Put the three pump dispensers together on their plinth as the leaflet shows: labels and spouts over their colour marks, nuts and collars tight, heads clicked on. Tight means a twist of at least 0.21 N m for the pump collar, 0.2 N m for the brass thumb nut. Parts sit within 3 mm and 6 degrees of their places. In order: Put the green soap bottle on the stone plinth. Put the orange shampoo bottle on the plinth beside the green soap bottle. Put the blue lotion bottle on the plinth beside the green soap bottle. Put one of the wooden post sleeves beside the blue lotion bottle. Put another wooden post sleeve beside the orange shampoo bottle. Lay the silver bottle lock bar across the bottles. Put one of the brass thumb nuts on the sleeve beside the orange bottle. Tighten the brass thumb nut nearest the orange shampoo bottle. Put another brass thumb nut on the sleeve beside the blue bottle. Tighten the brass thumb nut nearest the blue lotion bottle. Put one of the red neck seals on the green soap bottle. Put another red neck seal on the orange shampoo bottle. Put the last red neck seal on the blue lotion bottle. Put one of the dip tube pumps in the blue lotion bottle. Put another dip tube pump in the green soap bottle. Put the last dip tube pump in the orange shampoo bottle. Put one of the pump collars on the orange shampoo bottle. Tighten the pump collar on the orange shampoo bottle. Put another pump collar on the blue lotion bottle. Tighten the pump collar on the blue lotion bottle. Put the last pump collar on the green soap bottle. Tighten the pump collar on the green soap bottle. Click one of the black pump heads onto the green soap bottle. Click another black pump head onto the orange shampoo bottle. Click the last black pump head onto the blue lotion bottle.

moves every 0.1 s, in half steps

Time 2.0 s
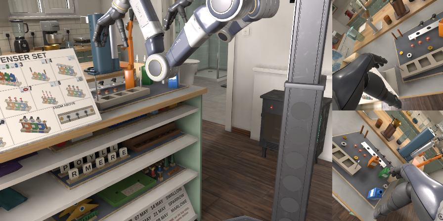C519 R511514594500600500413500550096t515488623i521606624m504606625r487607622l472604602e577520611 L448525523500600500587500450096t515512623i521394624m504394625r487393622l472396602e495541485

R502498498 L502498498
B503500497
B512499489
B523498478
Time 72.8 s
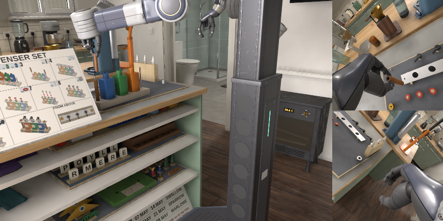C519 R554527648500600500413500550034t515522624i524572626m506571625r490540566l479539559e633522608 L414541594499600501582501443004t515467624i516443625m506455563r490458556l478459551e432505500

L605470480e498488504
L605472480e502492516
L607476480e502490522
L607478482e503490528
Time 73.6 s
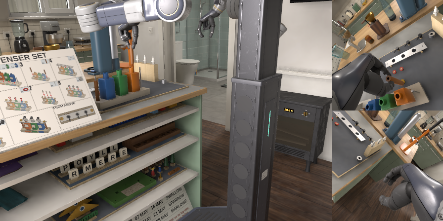C519 R554527648500600500413500550034t515522624i524572626m506571625r490540566l479539559e633522608 L460533585500600500582501443004t515467624i516443625m506455563r490458556l478458551e433499510

L547514489e502460516
L522518494e501476506
hold
hold
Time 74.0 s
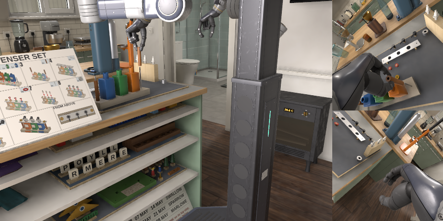C519 R554527648500600500413500550034t515522624i524572626m506571625r490540566l479539559e633522608 L466536584500600500582500443004t515467624i516443625m506455563r490458556l478458551e434493513

hold
hold
L500500498
L496502500
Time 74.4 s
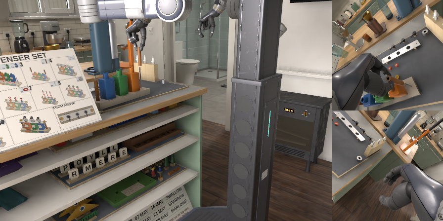C519 R554527648500600500413500550034t515522624i524572626m506571625r490540566l479539559e633522608 L466535584500600500582500443004t515467624i516443625m506455563r490458556l478458551e434493513

L496506500
L500510498
L500514496
L500514496
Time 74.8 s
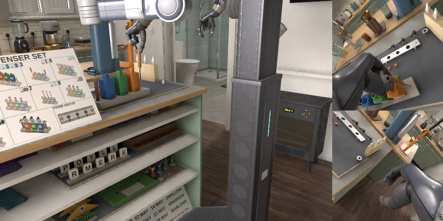C519 R554527648500600500413500550034t515522624i524572626m506571625r490540566l479539559e633522608 L465538585500600500582500443004t515467624i516443625m506455563r490458556l478458551e434494513

L500514496
L502514498
hold
hold
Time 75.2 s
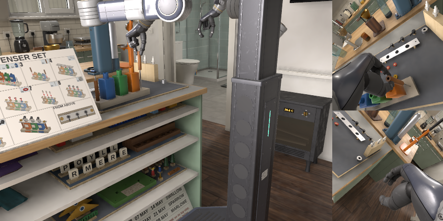C519 R554527648500600500413500550034t515522624i524572626m506571625r490540566l479539559e633522608 L466541585500600500582500443004t515467624i516443625m506455563r490458556l478458551e434496512

hold
L500504496
L500506496
L500508496
L500508496
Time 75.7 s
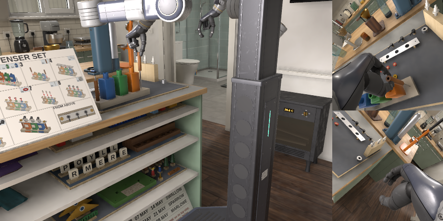C519 R554527648500600500413500550034t515522624i524572626m506571625r490540566l479539559e633522608 L466542585500600500582500443004t515467624i516443625m506455563r490458556l478458551e434497512

hold
hold
hold
L500500498
L500504498502500498500
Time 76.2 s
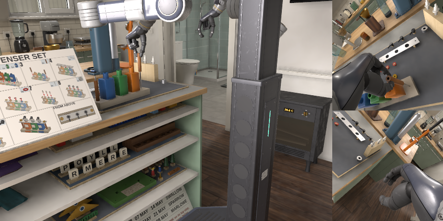C519 R554527648500600500413500550034t515522624i524572626m506571625r490540566l479539559e633522608 L466543585500600500582500443004t515467624i516443625m506455563r490458556l478458551e434497512

L500516498
L500532496500500500500e502510500
L500556496e500520496
L500570496e504532498
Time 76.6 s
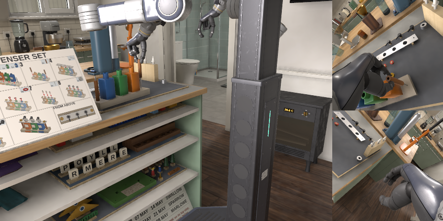C519 R554527648500600500413500550034t515522624i524572626m506571625r490540566l479539559e633522608 L465552585501600500582499443004t515467624i516443625m506455563r490458556l478458551e434500511

L502566496e504532498
L500550498
L500534498
L500524496
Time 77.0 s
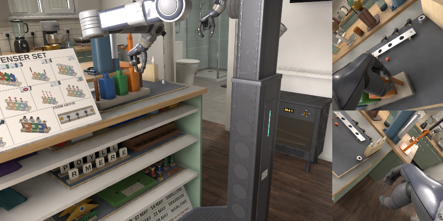C519 R554527648500600500413500550034t515522624i524572626m506571625r490540566l479539559e633522608 L465562585501600500582499443004t515467624i516443625m506455563r490458556l478458551e434506511

L502512496
hold
hold
L500500498
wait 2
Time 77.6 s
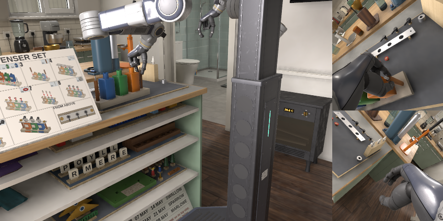C519 R554527648500600500413500550034t515522624i524572626m506571625r490540566l479539559e633522608 L466563585501600500582499443004t515468624i516442625m506455563r490458556l478458551e434507511

Lt501493498i501506498
Lt500499500i500501500
Lt500502500i500499500
Lt500503500i500497500
L500490498t500504500i499496500
L500478498t500505500i499492500m500500502r500501502l500500501
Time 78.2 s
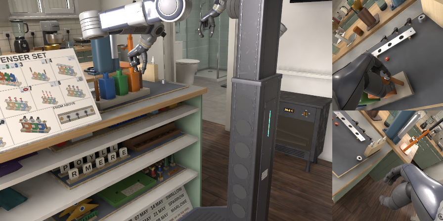C519 R554527648500600500413500550034t515522624i524572626m506571625r490540566l479539559e633522608 L465562585501600500582499443010t515471624i516439625m506455563r490458556l478458551e434507511

L500472496t500503500m500502507r501503503l500500503
L502474496m500501504r500501506l500501504
L500482496i500498500m500501507l501502506
L500494498m500500505r500500504
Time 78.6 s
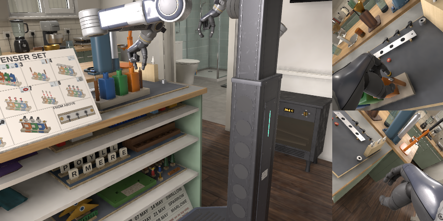C519 R554527648500600500413500550034t515522624i524572626m506571625r490540566l479539559e633522608 L466558585501600500582499443014t515474624i515433625m506456570r490459562l478460557e434505511

Lm500500505r500500502
Lr500500502
Lm500500502r500500502l500500501
Lr500500502
Lt500501501i500498501
Lt500509502i500489502m499499509
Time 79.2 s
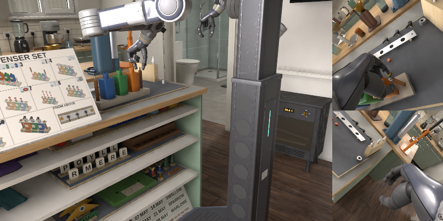C519 R554527648500600500413500550034t515522624i524572626m506571625r490540566l479539559e633522608 L466558585501600500582499443015t515474624i515432626m507457574r490460565l478460559e434505511

Lt500522502i503477502m498486535
Lt500530500i506469499m498459548
Lt500529497i505476497m499446540l501500501
Lt500519497i506484497m502455518r500500501
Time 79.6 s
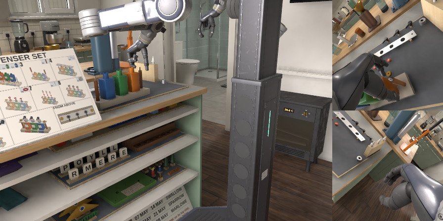C519 R554527648500600500413500550034t515522624i524572626m506571625r490540566l479539559e633522608 L466558585501600500582499443076t515503625i520402626m504423623r490460565l478460559e434505511

Lm502472502
Li503496499m502487499
hold
Lm500497500
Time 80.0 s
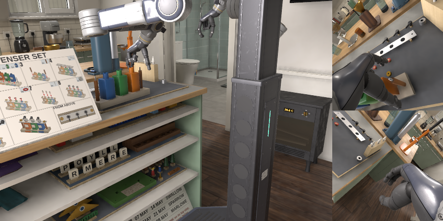C519 R554527648500600500413500550034t515522624i524572626m506571625r490540566l479539559e633522608 L466558585501600500582499443096t515512623i524396625m507395625r490460566l479460560e434505511

hold
hold
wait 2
L498484500t500490501i500505500m500506500e498486502
L490470505t500484501i500511500m500512500e496478500
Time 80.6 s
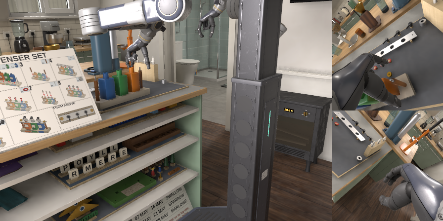C519 R554527648500600500413500550034t515522624i524572626m506571625r490540566l479539559e633522608 L465556585501600500582499443094t515507624i524400626m506397625r490460566l479460560e434504511

L470468523500504500500t500485501i500510500m500512500e496478496
L448474543500506500500t500488500m500512500e498482498
L433488557500508500500t500494500i500508499m500511500e498490498
L428506561500510500500t500494500i500501500m500502500r500500499l500500499e503500508
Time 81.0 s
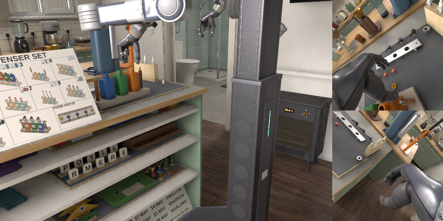C519 R554527648500600500413500550034t515522624i524572626m506571625r490540566l479539559e633522608 L453552596501600499579499439066t515493624i524412626m506412625r490460566l479460560e433500511

L426520563502510500500t500490500i500504500m500503500r500500498l500500498e505508514
L428530561502508500500t500499500i500499500r500500499l500501500e508516519
L431538559502508502500t500496500i500504500m500504500l500501500e510520523
L433546557502508502500t500504500r500500501l500500501e513522527
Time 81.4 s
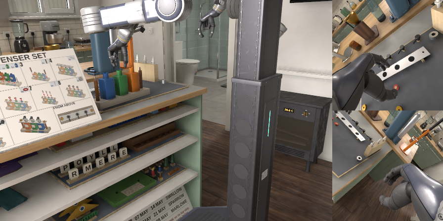C519 R554527648500600500413500550034t515522624i524572626m506571625r490540566l479539559e633522608 L438559610501600499575499434059t515488624i524413626m506414625r490460565l479461559e435502515

L437554554502508502500t500503500e517528533
L441562550502508502500e522534538
L451572539502506502500e523538534
L466576527502504502500e523536530
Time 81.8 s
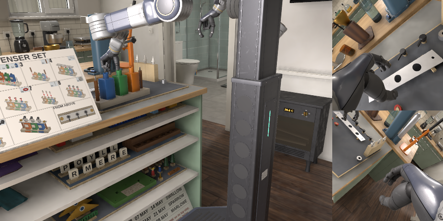C519 R554527648500600500413500550034t515522624i524572626m506571625r490540566l479539559e633522608 L426573620501600499572499430061t515491624i524415626m506415625r490460566l478461560e439509522

L483562514
L496542502
L502522498
L502506496
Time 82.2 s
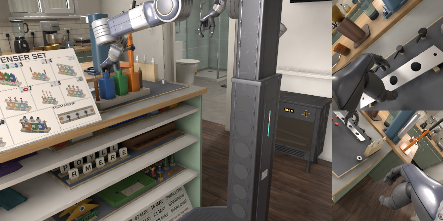C519 R554527648500600500413500550034t515522624i524572626m506571625r490540566l479539559e633522608 L424581622500600500571500430061t515491624i524415626m506415625r490460566l478461560e442514525

hold
hold
L502510498t500498500i500503500m500503500
L500520498t500496500i500501500m500502500
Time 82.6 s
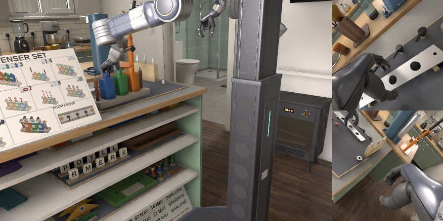C519 R554527648500600500413500550034t515522624i524572626m506571625r490540566l479539559e633522608 L425583622500600500571500430059t515490624i524416626m506416625r490460566l478461560e442514525

L500524498t500497500i500502500m500503500
L500520498500500500500m500501500
L502512496t501491499i500505499m500505499r500500499l500500499
Lt500498500i500503500m500503500r500500501l501500500
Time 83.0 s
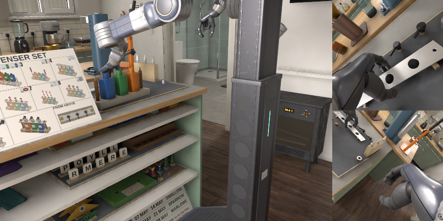C519 R554527648500600500413500550034t515522624i524572626m506571625r490540566l479539559e633522608 L424586622500600500571500430050t515484624i524419625m506420625r490460565l478461559e443516525

Lt500494500i500503500m500504500r500500499
L500498498t500489499i500506500m500507500r500500497l500500497
Lt501481497i499510499m500510498r500500497l500500497
Lt501480496i499510499m500510498r500500497
